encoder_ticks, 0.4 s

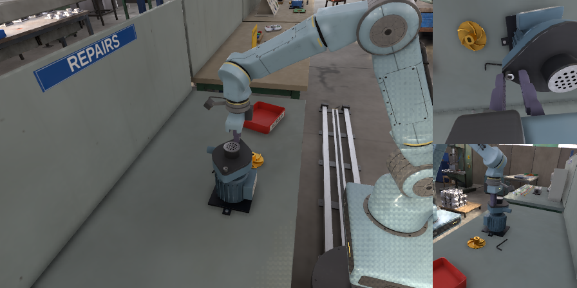R joints -9 22 -13 100 -13 70 150, 541 -9 183, 0 1 -100, -7 100 1, 20. Torso joints 413. Camera 388 629 648, 26 -75 -61, -96 -29 -6
1947,2296,1895,3181,1900,2842,3757,20,413

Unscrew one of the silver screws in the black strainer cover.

1975,2296,1936,3176,1880,2845,3580,8,413
